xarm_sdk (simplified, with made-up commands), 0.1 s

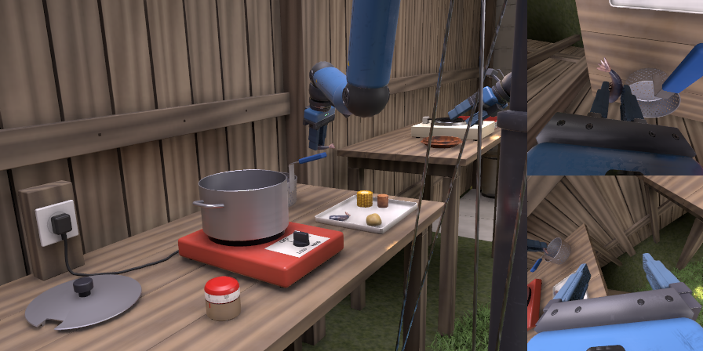R 463 -296 233, 69 44 -57, 30 -90 -32, 94. L 563 157 185, 34 -3 -94, -46 87 -19, 23. Base. Camera -745 715 423, 94 -27 -23, -29 -96 -6
right.set_servo_cartesian([463.0, -296.4, 232.8, -150.7, -49.2, -4.3])
right.set_gripper_position(850)
left.set_servo_cartesian([562.8, 157.4, 184.5, -168.7, 16.5, -149.1])
left.set_gripper_position(212)
base.move(0.0, 0.0, 0.0)

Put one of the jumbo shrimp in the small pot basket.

right.set_servo_cartesian([462.9, -296.3, 232.9, -150.7, -49.2, -4.3])
left.set_servo_cartesian([591.9, 191.6, 186.4, -169.3, 14.8, -140.4])
left.set_gripper_position(199)
base.move(0.1, -0.1, 0.0)
